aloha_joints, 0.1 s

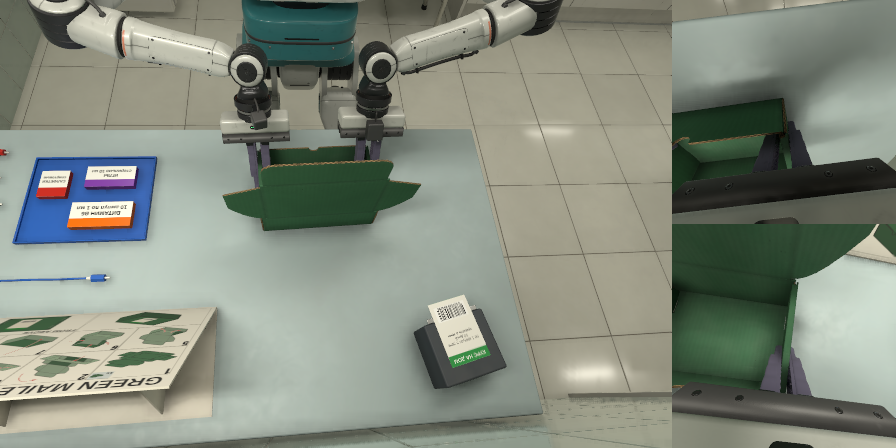R joints 95 33 -101 116 -115 78 -95, 489 -99 19, 43 2 -90, 3 -100 0, 9. L joints 103 37 -109 119 -112 72 -90, 481 128 22, 42 0 -91, -4 100 -2, 16. Torso joints 274. Base. Camera 923 -36 781, -40 11 -91, 7 99 9
[1.803, 0.639, -1.908, 2.086, -1.955, 1.265, -1.568, 0.13, 1.660, 0.580, -1.757, 2.024, -2.010, 1.353, -1.655, 0.07, 0.274, 0.000, 0.000, 0.000]

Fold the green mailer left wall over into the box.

[1.805, 0.633, -1.912, 2.079, -1.951, 1.276, -1.574, 0.08, 1.655, 0.579, -1.760, 2.011, -2.004, 1.352, -1.661, 0.05, 0.274, 0.000, 0.000, 0.000]
